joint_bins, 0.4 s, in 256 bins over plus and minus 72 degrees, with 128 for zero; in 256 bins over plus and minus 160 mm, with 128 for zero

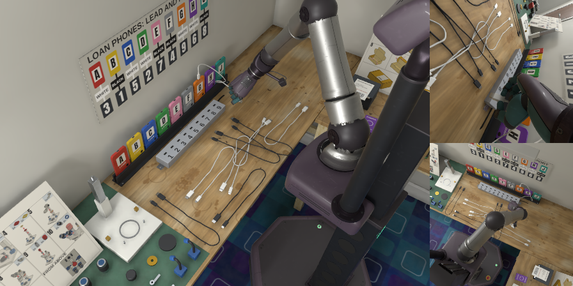R joints 21 43 -1 102 -120 -44 1, 550 -78 107, 51 -11 -85, -10 98 -18, 5, tips 18 33 106, 18 59 108, 7 46 63, -10 43 56, -22 41 51. Torso joints 685. Base. Camera -175 811 1168, 45 -47 -76, -72 -69 0

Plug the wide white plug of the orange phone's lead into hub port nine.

144 147 153 126 169 136 47 0 128 128 128 128 128 128 128 128 128 128 128 128 128 128 128 128 128 128 128
